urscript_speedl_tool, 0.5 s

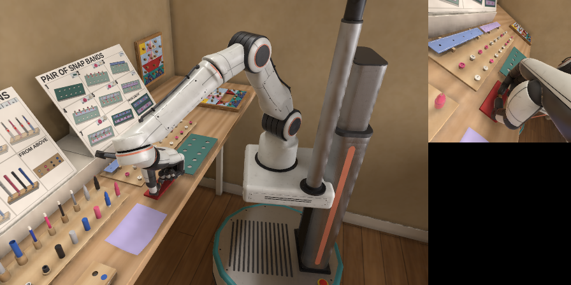R -172 635 726, 1 100 5, 26 -5 96, 0, tips 24 49 154, 26 80 156, 9 62 105, -14 58 93, -30 55 84. Base. Camera 640, 0 54 84, 100 0 0

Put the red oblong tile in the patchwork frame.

speedl(in_tool([0.008, 0.035, -0.080, 0.00, 0.00, 0.00]), a=5)
rq_move(255)
set_thumb([0.000, 0.000, 0.000])
set_index([0.000, -0.003, 0.000])
set_middle([0.000, 0.000, -0.007])
set_ring([0.000, 0.001, -0.007])
set_little([0.000, 0.001, -0.005])
set_base([0.000, 0.000, 0.000])
